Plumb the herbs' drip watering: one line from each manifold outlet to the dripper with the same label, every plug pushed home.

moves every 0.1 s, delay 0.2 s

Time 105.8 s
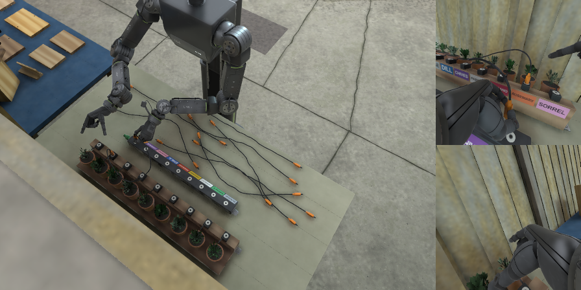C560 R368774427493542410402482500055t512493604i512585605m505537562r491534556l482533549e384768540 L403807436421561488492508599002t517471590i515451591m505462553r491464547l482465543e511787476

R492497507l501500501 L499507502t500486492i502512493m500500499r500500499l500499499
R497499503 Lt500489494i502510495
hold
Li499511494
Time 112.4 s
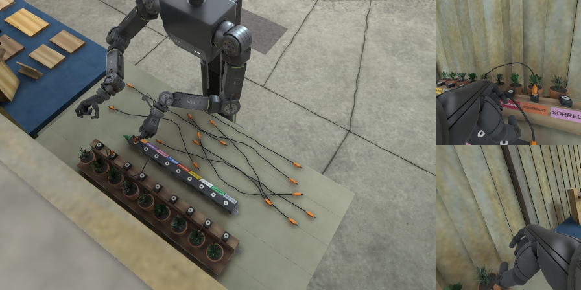C560 R360775443493543410402481499017t514518591i514560591m505537562r491534556l482533550e379764557 L417792430435572476496528596015t515480590i514441591m505464562r492466556l482467549e518787471

R493501526505498503500i500498499 L551482462498502490500l501500501e540485468
R493502527505498503500t501507498i501491497m500500498r500500498l500500499 L552485461498502489500e542481468
R493501527505498504500t500501500i500498500m500500501r500500499l500499500 L552487461498503489500e543478469
R493501527505497504500i500502501m500500501r500500501 L552488461499502489500e544474471
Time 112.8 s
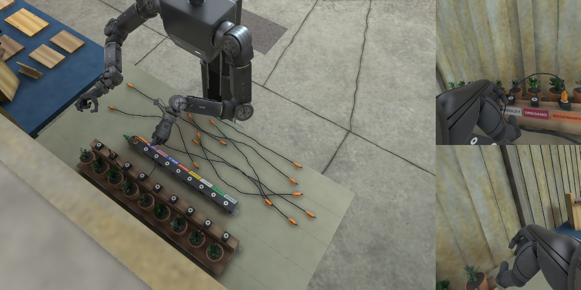C560 R357776452494548413403478495014t514520590i514557590m505537562r491534555l482533549e376759566 L434785417443579477502530595015t515480590i514441591m505464562r492466556l482467550e532782460

R493501526505497504500i499505502r500500501l500500501 L552489461499502489500e545470473
R493501526505497503500 L552489461499502489500e545466475
R493502526505498503500 L553490461498503489500e545463478
R493502526505498503500 L553491461498503489500e544460481
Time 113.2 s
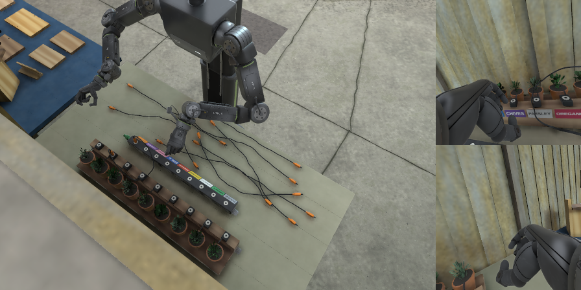C560 R354776461494553415404474490015t514520591i514558592m505537563r492534556l482533550e374753575 L452782403453585477509530595015t515480590i514441591m505464562r492466556l482467550e547772451

R492502527505498504500 L553492461498502489500e542457484
R492501527505498504500 L552493461499502490500
R492502526504498503500 L551493461499502490500
R493502524504498502500 L547494465499502492500
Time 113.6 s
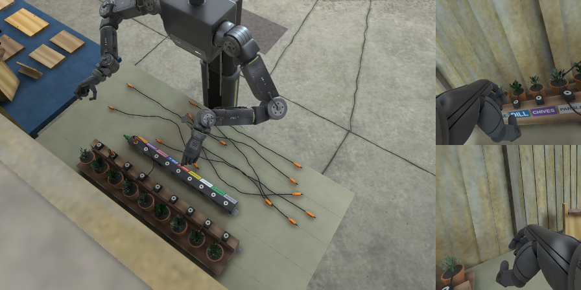C560 R352777470494558418405471486015t514520591i514559592m505537563r492534556l482533550e372745582 L470779389463590477516531594015t515480590i514441591m505464562r492466556l482467550e562758445

R495501520503498502500 L540495470499501493500
R496501516 L531496478499501495500
R498501511 L522497485
R498500507501500501500 L513498492499500498500
